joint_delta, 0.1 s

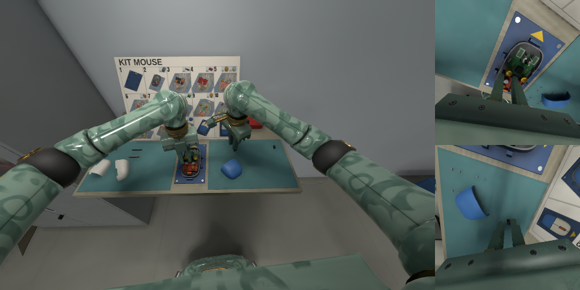R joints 66 19 -55 91 111 -140 -4, 519 -108 51, 0 0 -100, 91 40 0, 16. L joints 75 21 -71 91 121 -127 120, 472 76 44, -17 -3 -98, 15 -99 0, 16. Torso joints 279. Base. Head -6 51. Camera 166 -8 487, 63 -7 -77, -11 -99 0

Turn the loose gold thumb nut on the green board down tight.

R499500501498499500498500 L499477514440485494462500 B500500500
